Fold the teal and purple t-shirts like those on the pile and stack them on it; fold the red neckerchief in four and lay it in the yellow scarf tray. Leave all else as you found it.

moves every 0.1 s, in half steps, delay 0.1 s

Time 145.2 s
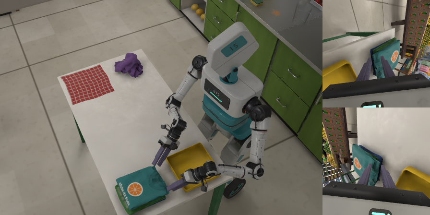C550 R493917497450567445562572532036e519907600 L512916459426567491439428468035e627905481

R515442510 L517442506
R509462505 L510462503
hold
R500500500
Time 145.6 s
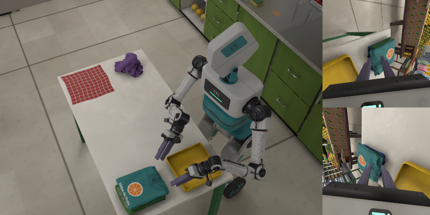C550 R496906500450567445562572532036e518904597 L516906461426567491438428468035e628903478

hold
hold
B499500504
B497500511
B494500518
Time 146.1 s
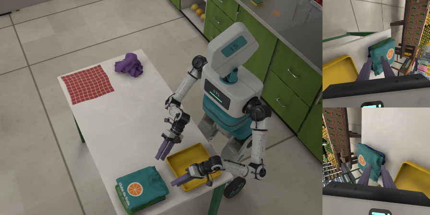C550 R497906499451567445562572533036e518904596 L518906460426567491438428468035e628903479

B492500525
R502500498 L502498498 B490500532
B488499539
B486499546
